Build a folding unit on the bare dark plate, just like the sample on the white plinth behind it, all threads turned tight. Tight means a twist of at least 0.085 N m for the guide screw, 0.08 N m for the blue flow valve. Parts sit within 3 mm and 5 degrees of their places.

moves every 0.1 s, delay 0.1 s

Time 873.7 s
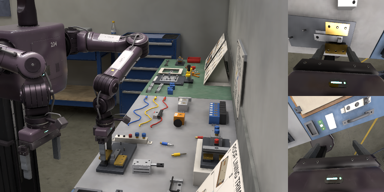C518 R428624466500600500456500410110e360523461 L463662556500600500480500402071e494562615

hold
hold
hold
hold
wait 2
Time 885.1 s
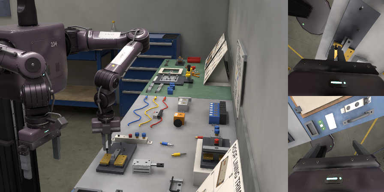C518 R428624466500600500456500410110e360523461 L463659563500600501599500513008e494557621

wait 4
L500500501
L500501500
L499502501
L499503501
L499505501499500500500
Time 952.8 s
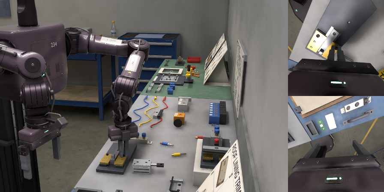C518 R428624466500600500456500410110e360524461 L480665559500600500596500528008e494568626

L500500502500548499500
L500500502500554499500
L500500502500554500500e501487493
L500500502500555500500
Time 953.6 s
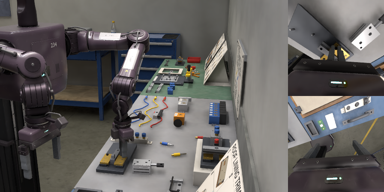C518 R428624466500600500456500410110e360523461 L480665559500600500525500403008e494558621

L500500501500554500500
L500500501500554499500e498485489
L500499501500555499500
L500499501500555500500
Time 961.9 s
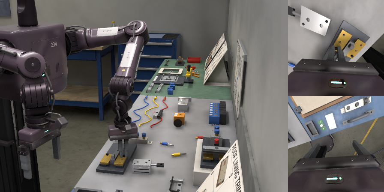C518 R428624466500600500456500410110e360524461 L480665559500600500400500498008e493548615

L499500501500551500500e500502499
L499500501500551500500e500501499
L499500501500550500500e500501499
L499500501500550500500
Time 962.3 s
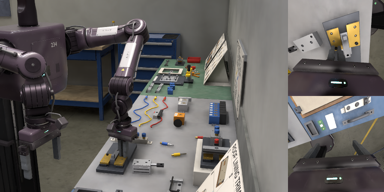C518 R428624466500600500456500410110e360524461 L480665559501600500427500569008e493547615

L499500501500550501500
L499500501500551501500
L500500501500539500510
L500499501500519499509
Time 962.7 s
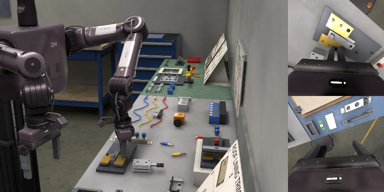C518 R428624466500600500456500410110e360524461 L479665559500600500493500600008e491543611

hold
hold
hold
hold
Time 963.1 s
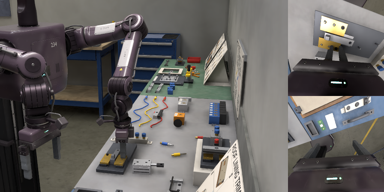C518 R428624466500600500456500410110e360524461 L479665559500600500502500600017e491542611

hold
L500500502
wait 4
L500493501
L501485499499499500500
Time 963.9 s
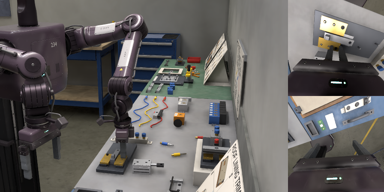C518 R428624466500600500456500410110e360524461 L480665559500600500502500600017e491542611

L506476493497492500500
L513472486494484500500
L523481476490475498500
L531493468488467497495
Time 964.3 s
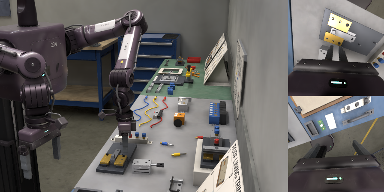C518 R428624466500600500456500410110e360524461 L483656555501600495490505599017e491538616

L535499465487463495500
L536499466487463493500
L536498467488463491500
L536498467490463489500
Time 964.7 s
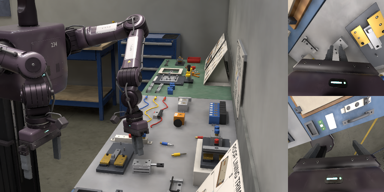C518 R428624466500600500456500410110e360524461 L498654540515597481442524578017e492544615

L536499468492464488500
L535501471493466487500
L530509479496474489500
L523518486498483493500
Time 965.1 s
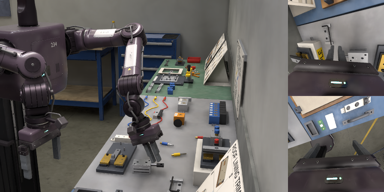C518 R428624466500600500456500410110e360524461 L515654525543589485416545529012e488554597

L517524493499491496500
L511525497
L507519500
L503511500499500499500
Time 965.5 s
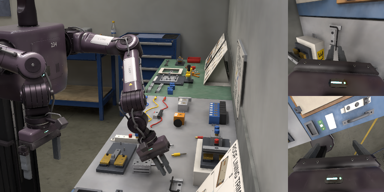C518 R428624466500600500456500410110e360524461 L522664521548587490415549518012e485562591

L501505501
hold
hold
hold
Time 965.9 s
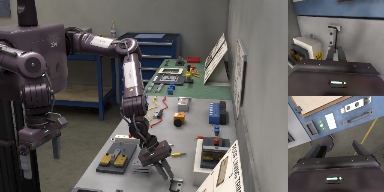C518 R428624466500600500456500410110e360524461 L523667521549586489415550518012e485564591

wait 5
L501500501
L502502501
L503504501
L504505501
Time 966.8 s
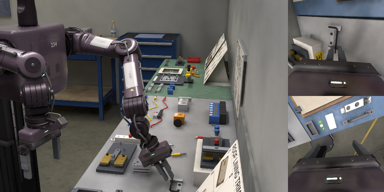C518 R428624466500600500456500410110e360524461 L524668521549587489415550518012e484565590

L504506501
L504506501500500500500
L502504500
L501502501
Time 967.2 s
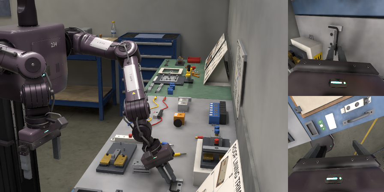C518 R428624466500600500456500410110e360524461 L526671521549587490415550518012e483567589

hold
L500500502
L499499501500500500487
L499499501
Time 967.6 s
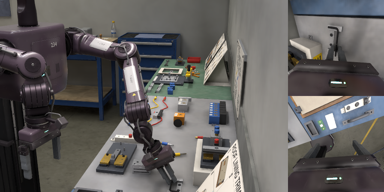C518 R428624466500600500456500410110e360524461 L526671521549587490415550518012e483568589

hold
hold
hold
hold
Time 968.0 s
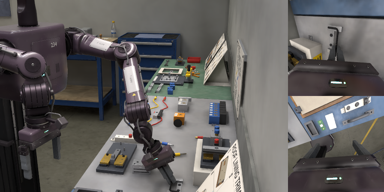C518 R428624466500600500456500410110e360524461 L526671520549587490415550518004e483568589

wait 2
L499497502
L499495502
L500492502500500501500
L499489501500500503500
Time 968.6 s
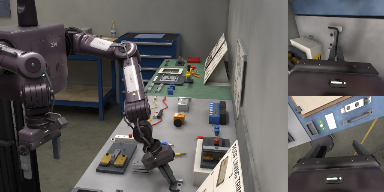C518 R428624466500600500456500410110e360524461 L526670521549587490415550518004e484567589

L497480501501500507500
L495471503503499512500
L488464508503494519500
L479463515503487524500
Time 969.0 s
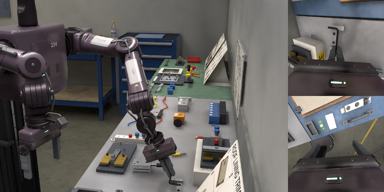C518 R428624466500600500456500410110e360524461 L525660521536593493409537518004e485560591

L468474522502479526500
L460488527500472527500
L456497528497469526500e512503529
L456500528495468525500e516508542
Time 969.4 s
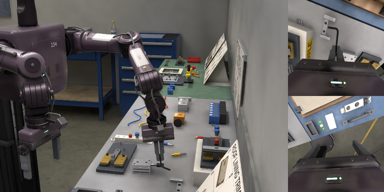C518 R428624466500600500456500410110e360524461 L513651529504600499401504491004e488558596

Re503499499 L456499527492468523500e515518557
L457498525489468522500e511526569
L458497524486468521500e501532580
L459499523484468519500e489539585
